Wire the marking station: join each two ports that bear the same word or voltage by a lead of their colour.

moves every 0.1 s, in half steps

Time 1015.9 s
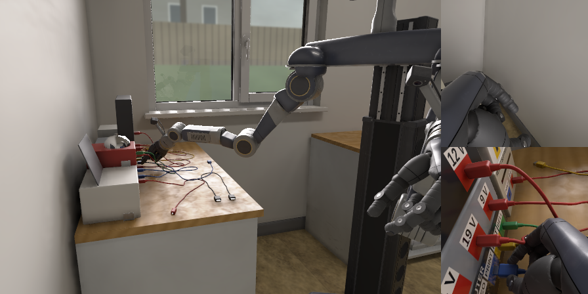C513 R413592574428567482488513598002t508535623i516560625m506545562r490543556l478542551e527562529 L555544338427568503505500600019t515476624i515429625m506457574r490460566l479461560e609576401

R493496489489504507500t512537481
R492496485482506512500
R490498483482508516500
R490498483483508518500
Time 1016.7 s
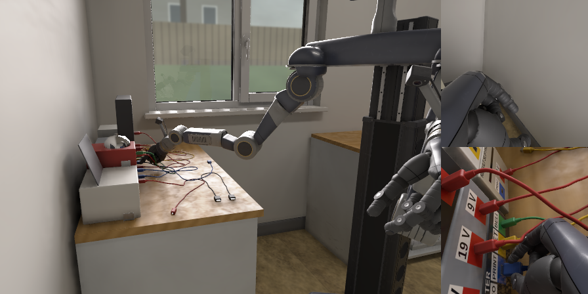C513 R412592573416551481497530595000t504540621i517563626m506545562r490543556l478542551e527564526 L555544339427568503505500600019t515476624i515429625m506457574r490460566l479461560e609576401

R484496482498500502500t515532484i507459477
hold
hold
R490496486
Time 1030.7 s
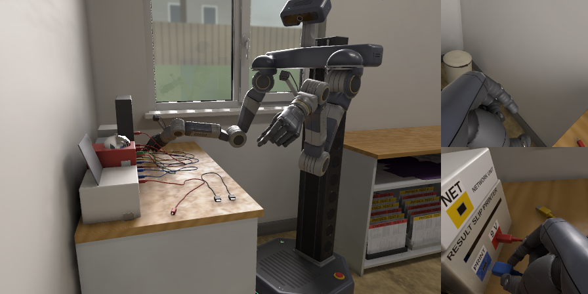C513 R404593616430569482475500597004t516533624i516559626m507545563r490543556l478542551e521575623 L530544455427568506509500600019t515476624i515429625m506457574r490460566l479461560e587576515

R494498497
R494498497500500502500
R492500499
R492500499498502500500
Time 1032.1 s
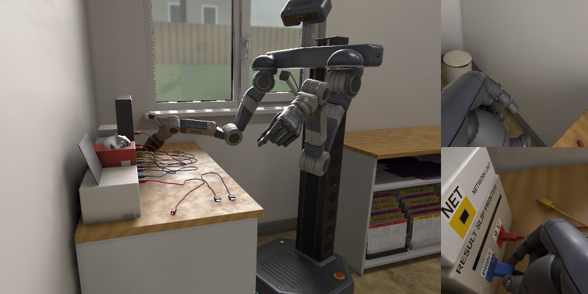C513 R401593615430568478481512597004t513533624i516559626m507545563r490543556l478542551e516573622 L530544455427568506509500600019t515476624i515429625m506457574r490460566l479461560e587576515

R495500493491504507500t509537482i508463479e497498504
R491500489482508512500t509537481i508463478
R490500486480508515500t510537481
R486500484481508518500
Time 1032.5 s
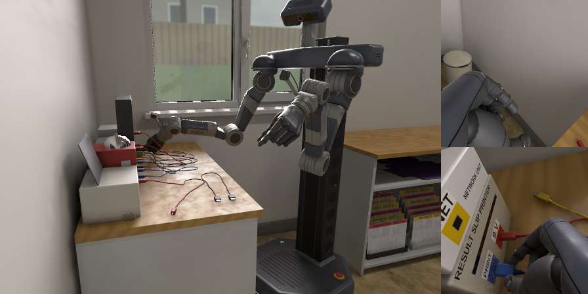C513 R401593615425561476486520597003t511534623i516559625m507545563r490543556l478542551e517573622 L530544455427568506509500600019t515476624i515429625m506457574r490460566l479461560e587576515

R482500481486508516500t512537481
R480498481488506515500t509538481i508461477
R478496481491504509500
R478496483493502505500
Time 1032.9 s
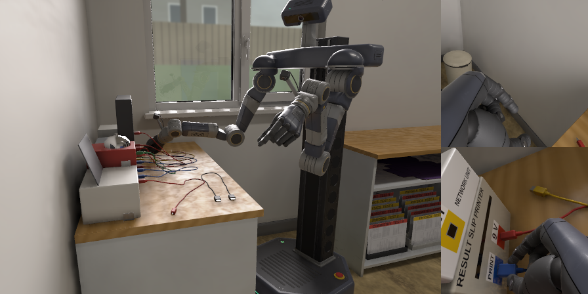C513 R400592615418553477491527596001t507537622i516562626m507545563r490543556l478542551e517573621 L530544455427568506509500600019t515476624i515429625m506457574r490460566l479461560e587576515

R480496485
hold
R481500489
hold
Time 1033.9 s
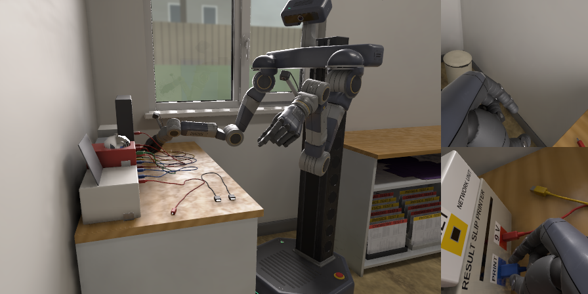C513 R399592615418552477492529596001t505537622i515561626m507543565r490542558l478541552e517573620 L530544455427568506509500600019t515476624i515429625m506457574r490460566l479461560e587576515

R500502502t510490503i500505500r500498505l501498505
Rt511490502m500500504r500499503l500499504
R502498500t507492501i499506500m500500502r500500502
R504496501500500500500t502497500i500502500m500500502r500500502l500500503
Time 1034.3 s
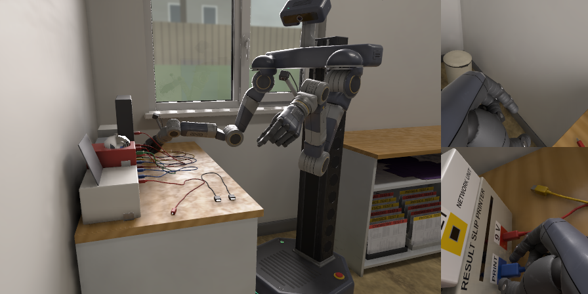C513 R399592615418552477491529595014t517526625i515567626m506543570r490540563l478539557e517574621 L529544455427568506509500600019t515476624i515429625m506457574r490460566l479461560e587576515

Rt499500500m500500502r500500502l500500503
Ri500499500m500500502r500500502
Rm500500502r500500502
Rt499501500m500500502l501500500
Rt500496500i500504500
R502500500t500496500
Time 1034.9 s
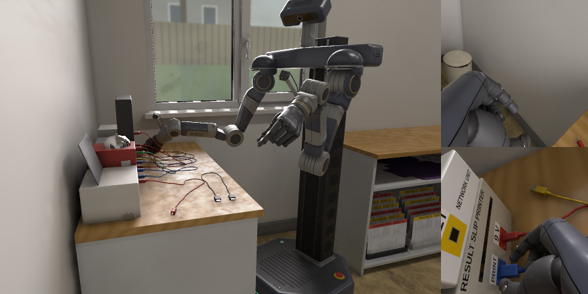C513 R399592615418552477491529595014t515526624i515567626m506543573r490540566l479539560e517574621 L530544455427568506509500600019t515476624i515429625m506457574r490460566l479461560e587576515

R502500500500500502500t500496500i500504500
hold
R504494501
R512486502
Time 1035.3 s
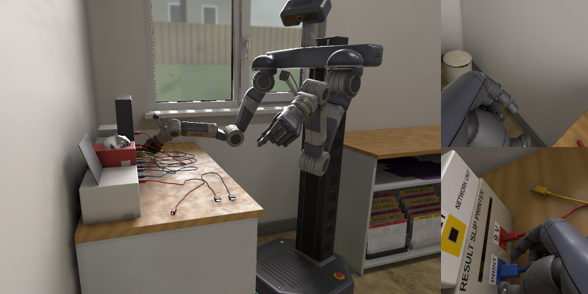C513 R399592615417551477491529595020t515522624i515571626m506543574r490540566l479539559e518574621 L530544455427568506509500600019t515476624i515429625m506457574r490460566l479461560e587576515

R523478507
R543468522502504498500
R559462542506510497500
R551474573515524490500
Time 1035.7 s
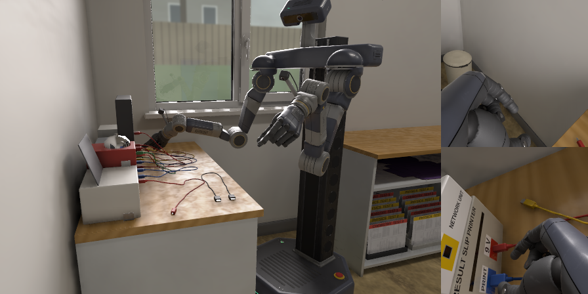C513 R407586620417553481495527596020t515522624i515571626m506543574r490540566l479539559e523576621 L530544455427568506509500600019t515476624i515429625m506457574r490460566l479461560e587576515

R529490601522538485500e478490511
R495498610525546481500e440470514
R471504607523548477500
R461512581519540480500
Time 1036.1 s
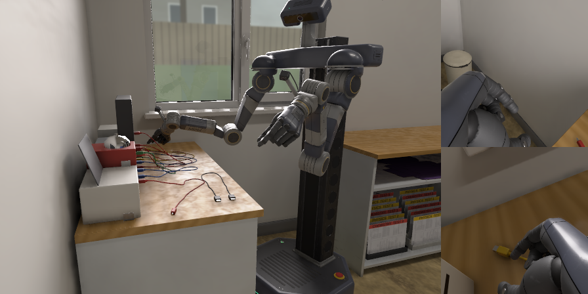C513 R408586644425565516528508596020t515522624i515571626m506543574r490540566l479539559e513571623 L530544455427568506509500600019t515476624i515429625m506457574r490460566l479461560e587576515

R464520558514528486500
R478524531507514493500
R492522513
R499514504
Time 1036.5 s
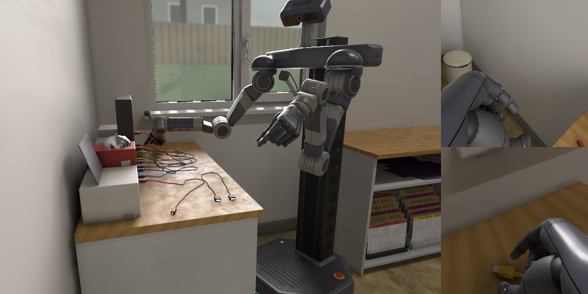C513 R403591652433568530540500591020t515522624i515571626m506543574r490540566l479539559e503563623 L529544455427568506509500600019t515476624i515429625m506457574r490460566l479461560e587576515

R502502500500500500500
R502498498
hold
R502500500t500506500i500495500
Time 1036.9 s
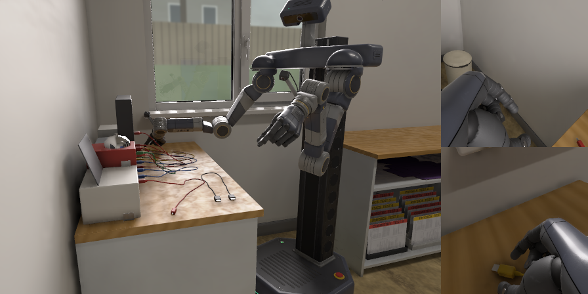C513 R402592653433568530540500591020t515522624i515571626m506543574r490540566l479539559e503563623 L530544455427568506509500600019t515476624i515429625m506457574r490460566l479461560e587576515

R501506506500502500500i500494500
R500514512500506500500t500506500i500494500
R500520512t500505500i500494500
R501526510500502500500t500504500i500494500
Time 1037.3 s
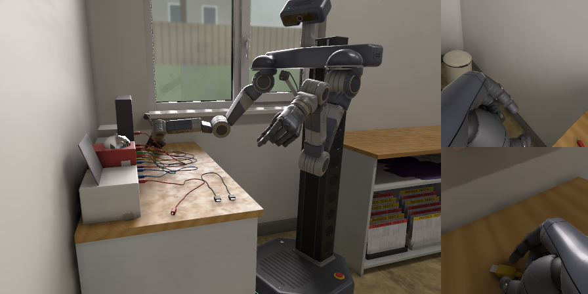C513 R402596655434568532543500590009t515530625i515564626m506543574r490540566l479539559e501562623 L529544455427568506509500600019t515476624i515429625m506457574r490460566l479461560e587576515

R503526506t499504500i500494500
R502518502t500505500i501494500
R502510500t500505500i500497500
R502502500t501512496i502487495m500500499r500500499l500500499
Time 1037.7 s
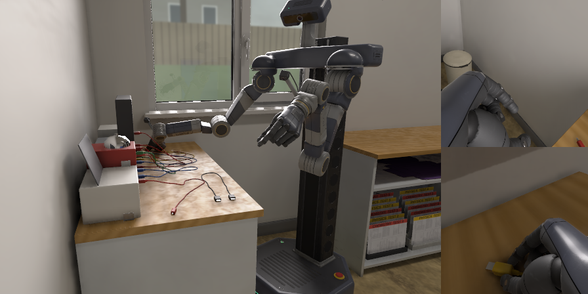C513 R402599655434568532543500590004t515533625i516560626m506543574r490540566l479539559e501562622 L530544455427568506509500600019t515476624i515429625m506457574r490460566l479461560e587576515

Rt502525490i504474489m500500497r500500497l500500497
Rt504534484i507465482
Rm500500497r500500497
Rm500500497r500500497l501500498
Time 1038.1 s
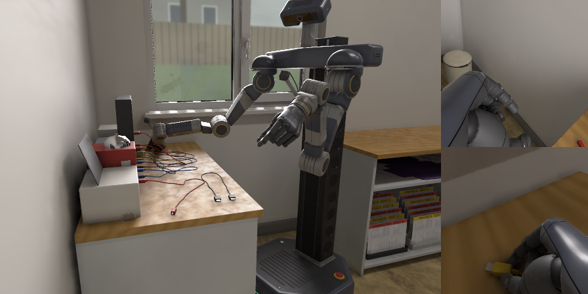C513 R402599655434568532543500590002t516534624i516558626m506543570r490540562l479539557e501562622 L530544455427568506509500600019t515476624i515429625m506457574r490460566l479461560e587576515

R504498501i506467483m500500497l501501498
R504486499m500500497r500500497l501501498
R505472495500498500500m500500497r500500497l500500498
R512446485500492500500
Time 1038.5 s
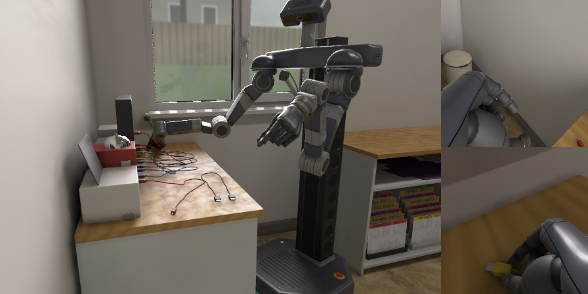C513 R403596655434568531542500591002t515534624i516558626m507543567r491540559l479540554e502563623 L529544455427568506509500600019t515476624i515429625m506457574r490460566l479461560e587576515

R522426475500484500500m500500497r500501498l500500498
R530414454500472502500
R535410434502460502500e549536509
R535410422502452502500m500501498r499501499l500501499e545530508
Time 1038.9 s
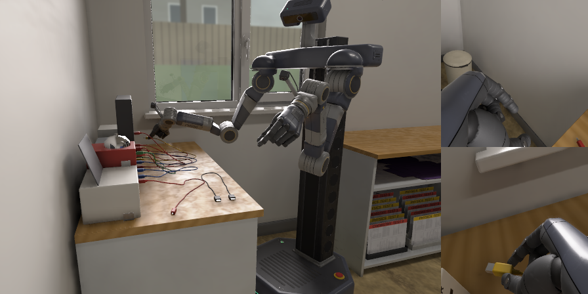C513 R409577643428568514519500598002t515534624i516558626m507544564r491541558l479540552e511570624 L530544455427568506509500600019t515476624i515429625m506457574r490460566l479461560e587576515

R528414415500450502500e532520502
R506418410499450504500e506504499
R487430416499456504500m500501499r500501499l500501499e486490500
R476478438500470502500
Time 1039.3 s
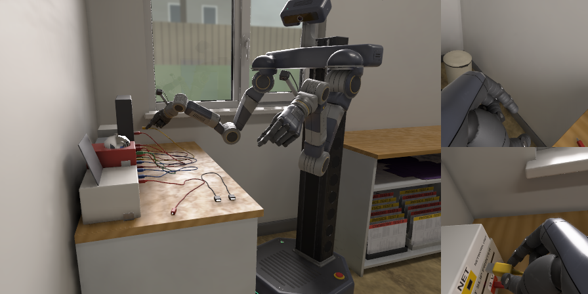C513 R409562623426566489485500599003t515534624i516558626m507545563r490542556l478542551e514571624 L530544455427568506509500600019t515476624i515429625m506457574r490460566l479461560e587576515

R472526466500484500500
R480538485
R491526495
R500512498
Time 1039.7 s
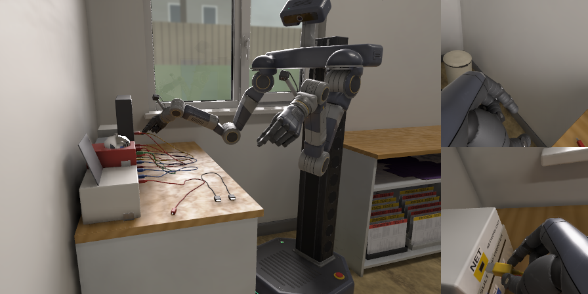C513 R405569620427567485481500598003t515534624i516558626m507545562r490542556l478542551e514571624 L529544455427568506509500600019t515476624i515429625m506457574r490460566l479461560e587576515

hold
R502498500
hold
hold
R500496502502500502500
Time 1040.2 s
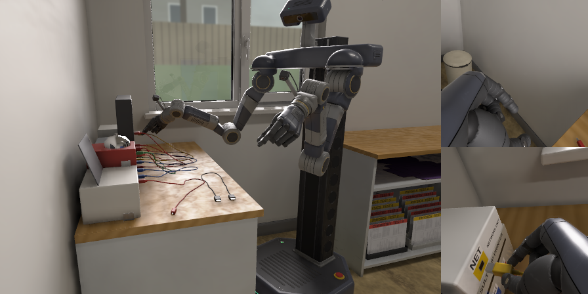C513 R405569620427566486481500598003t515534624i516558626m507545562r490542556l478542551e514571624 L530544455427568506509500600019t515476624i515429625m506457574r490460566l479461560e587576515

R496494501
R496494499502500502500
R494494497
R494498497
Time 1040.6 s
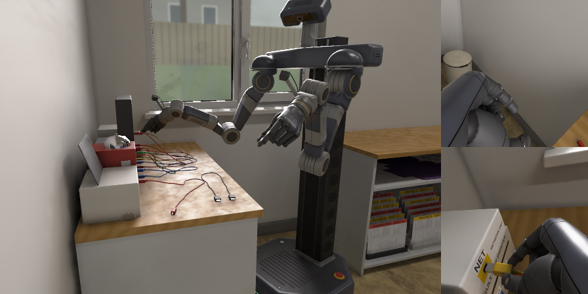C513 R403568620426566486481499598003t515534624i516558626m507545562r490542556l478542551e513571623 L530544455427568506509500600019t515476624i515429625m506457574r490460566l479461560e587576515

R494502499
R494500499498502500500
R496498497496504499500
R497496495492506499500
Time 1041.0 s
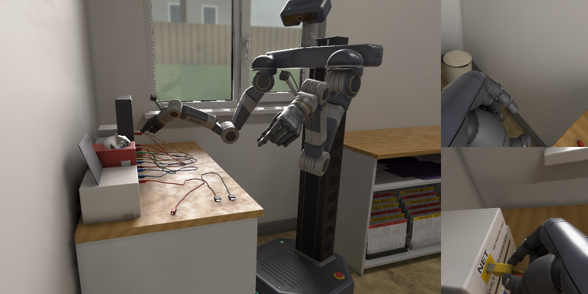C513 R402569619426566486483501598003t514534624i516558626m507545562r490542556l478542551e512570623 L530544455427568506509500600019t515476624i515429625m506457574r490460566l479461560e587576515

R495496493490506499500
R492498497486502498500
R490502501484500498500
R490500499488500498500
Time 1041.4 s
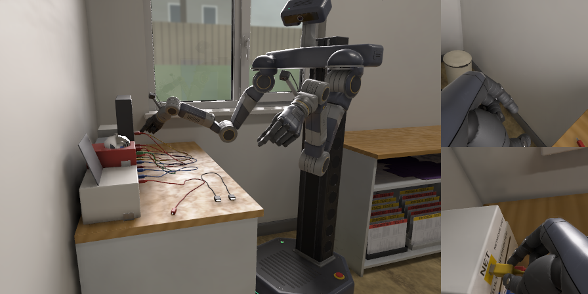C513 R401569619427566482485511598002t512535624i516559626m507545562r490542556l478542551e509569622 L530544455427568506509500600019t515476624i515429625m506457574r490460566l479461560e587576515

R491498495494502499500
R493500493498502500500
R495500493
Rt509532486r500501500
hold
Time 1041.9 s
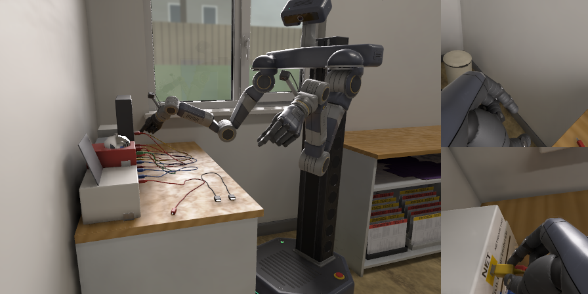C513 R400568619427566482487512598002t512535624i516559626m507545562r490542556l478542551e508568622 L530544455427568506509500600019t515476624i515429625m506457574r490460566l479461560e587576515

R495500493498500502500t510535483i508463480
R493500489491502507500t510538480i508461477
R492500487482506514500i509460477
R488500484479508517500t511538480i509460476
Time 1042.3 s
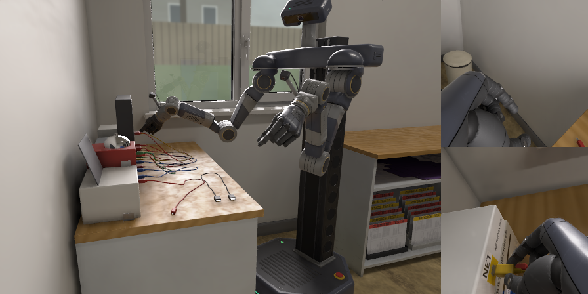C513 R400568619423561481490518598002t511536623i516559626m507545562r490543556l478542551e509568621 L530544455427568506509500600019t515476624i515429625m506457574r490460566l479461560e587576515

R486500482483506518500
R485498480486506516500
R481498479488506515500t510536481
R478498481490504511500
